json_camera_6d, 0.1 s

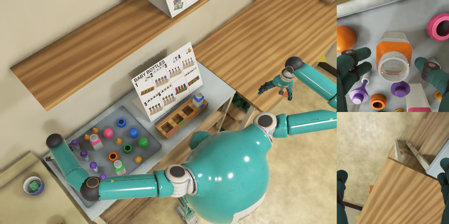R 536 -88 1407, -1 49 87, -95 -27 13, 126, tips 0 -75 146, 12 74 147, -12 74 147. L -488 245 1407, 0 50 87, -44 -78 45, 62, tips 0 40 145, 12 -38 146, -12 -38 147. Base. Camera 1453, 2 -49 -87
{"right": {"position": [0.536, -0.088, 1.407], "rotation": [-0.298, 0.830, -0.471, -0.954, -0.267, 0.134], "gripper": 0.126, "thumb": [0.000, -0.075, 0.146], "index": [0.012, 0.074, 0.147], "middle": [-0.012, 0.074, 0.147]}, "left": {"position": [-0.488, 0.245, 1.407], "rotation": [-0.897, 0.380, -0.224, -0.441, -0.778, 0.447], "gripper": 0.062, "thumb": [0.000, 0.040, 0.145], "index": [0.012, -0.038, 0.146], "middle": [-0.012, -0.038, 0.147]}, "base": [0.000, 0.000, 0.000]}

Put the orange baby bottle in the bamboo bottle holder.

{"right": {"position": [0.536, -0.088, 1.407], "rotation": [-0.298, 0.831, -0.470, -0.954, -0.267, 0.134], "gripper": 0.126, "thumb": [0.000, -0.075, 0.146], "index": [0.012, 0.074, 0.147], "middle": [-0.012, 0.074, 0.147]}, "left": {"position": [-0.489, 0.249, 1.415], "rotation": [-0.897, 0.381, -0.224, -0.442, -0.779, 0.445], "gripper": 0.062, "thumb": [0.000, 0.040, 0.145], "index": [0.012, -0.039, 0.146], "middle": [-0.012, -0.039, 0.147]}, "base": [0.000, 0.000, 0.000]}
